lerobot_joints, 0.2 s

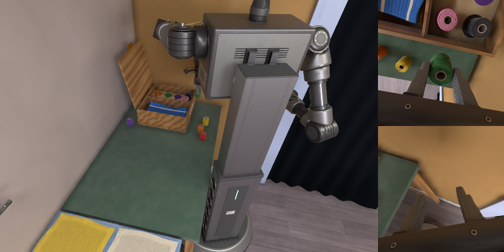R joints -33 14 -3 133 -13 -54 16, 340 -249 188, 69 13 -72, 20 -98 2, 50. L joints 78 10 -111 91 -67 -12 -121, 469 84 179, 0 0 -100, 93 -36 0, 37. Torso joints 941. Base. Camera -757 387 969, 74 -16 -65, -16 -99 6
{"right_j1.pos": -32.6, "right_j2.pos": 14.1, "right_j3.pos": -2.9, "right_j4.pos": 133.4, "right_j5.pos": -13.2, "right_j6.pos": -54.1, "right_j7.pos": 16.2, "right_grip.pos": 45, "left_j1.pos": 78.3, "left_j2.pos": 9.8, "left_j3.pos": -111.3, "left_j4.pos": 90.7, "left_j5.pos": -66.8, "left_j6.pos": -11.9, "left_j7.pos": -120.6, "left_grip.pos": 34, "t1.pos": 941.1, "forward.pos": 0.0, "left.pos": 0.0, "turn_left.pos": 0.0}

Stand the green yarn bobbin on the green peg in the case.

{"right_j1.pos": -32.6, "right_j2.pos": 14.0, "right_j3.pos": -2.9, "right_j4.pos": 133.5, "right_j5.pos": -13.1, "right_j6.pos": -54.2, "right_j7.pos": 16.0, "right_grip.pos": 45, "left_j1.pos": 79.2, "left_j2.pos": 14.0, "left_j3.pos": -111.8, "left_j4.pos": 87.6, "left_j5.pos": -65.1, "left_j6.pos": -9.6, "left_j7.pos": -126.6, "left_grip.pos": 25, "t1.pos": 941.1, "forward.pos": 0.0, "left.pos": 0.0, "turn_left.pos": 0.0}
